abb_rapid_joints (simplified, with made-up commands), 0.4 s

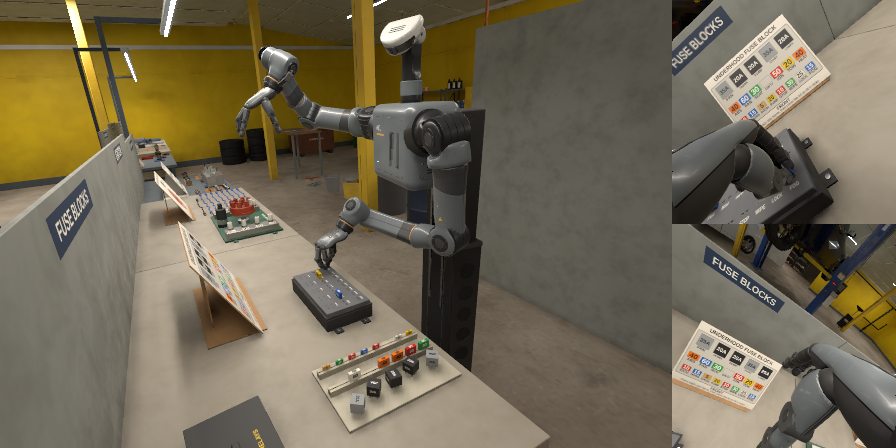R joints 71 71 -27 109 -104 101 -133, 505 -161 547, 0 0 -100, 100 0 0, 96, tips 17 -13 122, 29 106 123, 6 107 125, -18 107 121. L joints -8 5 -68 100 -47 -83 79, 344 -66 81, 10 2 -99, -97 -20 -10, 0, tips 15 -42 123, 24 -56 125, 6 -57 125, -14 -42 56. Torso joints 803. Base. Camera 587 1027 626, -24 -91 -33, -96 28 -6
T_ROB_R: MoveAbsJ [70.6,71.1,-27.1,109.2,-104.4,100.9,-133.3], v10, fine, tool0;
T_ROB_R: g_MoveTo 96.0;
T_ROB_R: Set_thumb [16.8,-12.7,121.9];
T_ROB_R: Set_index [29.1,106.0,123.5];
T_ROB_R: Set_middle [5.6,107.0,124.6];
T_ROB_R: Set_ring [-18.0,106.8,121.1];
T_ROB_L: MoveAbsJ [-7.7,4.9,-68.5,100.0,-47.0,-83.3,79.2], v10, fine, tool0;
T_ROB_L: g_MoveTo 0.0;
T_ROB_L: Set_thumb [15.2,-42.1,122.6];
T_ROB_L: Set_index [24.3,-56.3,125.0];
T_ROB_L: Set_middle [5.6,-56.7,124.5];
T_ROB_L: Set_ring [-13.5,-42.4,56.4];
Set_torso [802.5];
Set_base [0.0,0.0,0.0];

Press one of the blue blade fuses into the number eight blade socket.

T_ROB_R: MoveAbsJ [70.6,71.0,-27.2,109.0,-104.5,100.7,-133.4], v10, fine, tool0;
T_ROB_L: MoveAbsJ [-7.6,4.9,-68.3,98.4,-46.9,-82.2,80.3], v20, fine, tool0;
T_ROB_L: Set_thumb [25.0,-86.2,92.1];
T_ROB_L: Set_index [22.3,-29.4,110.9];
T_ROB_L: Set_middle [5.6,-32.7,109.6];
T_ROB_L: Set_ring [-13.3,-42.0,57.1];
